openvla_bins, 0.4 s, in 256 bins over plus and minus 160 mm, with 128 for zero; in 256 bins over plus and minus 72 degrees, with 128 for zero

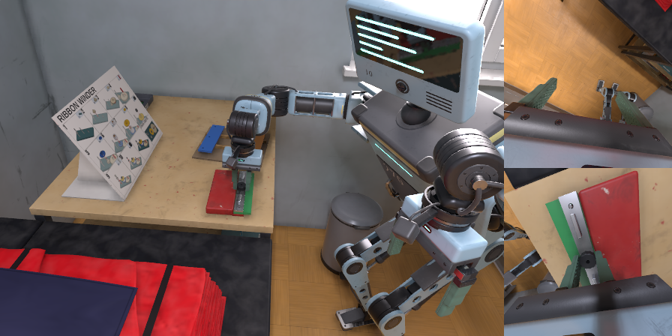R -32 53 1105, -4 83 56, -99 -10 7, 27. L 259 168 565, -5 83 56, -29 -54 79, 110. Base. Camera 698, 4 -83 -56

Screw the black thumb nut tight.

128 131 130 124 194 172 0 128 128 128 128 128 128 255 128 128 128
